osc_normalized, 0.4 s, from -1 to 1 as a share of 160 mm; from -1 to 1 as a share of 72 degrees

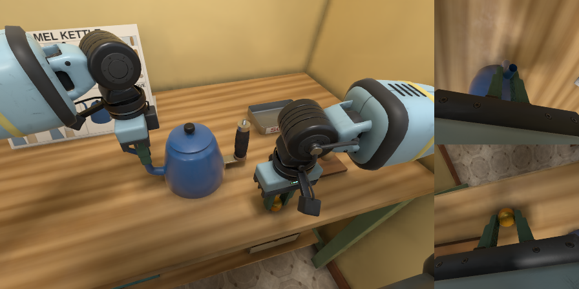R 405 -204 826, -1 1 -100, -2 100 1, 29. L 545 57 900, -1 0 -100, 100 6 -1, 14. Camera 218 -21 1231, 68 -18 -71, -25 -97 0

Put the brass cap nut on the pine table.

[0.000, 0.000, -0.037, 0.000, 0.000, 0.000, 0.99, 0.000, 0.000, 0.000, 0.000, 0.000, 0.000, 0.83]
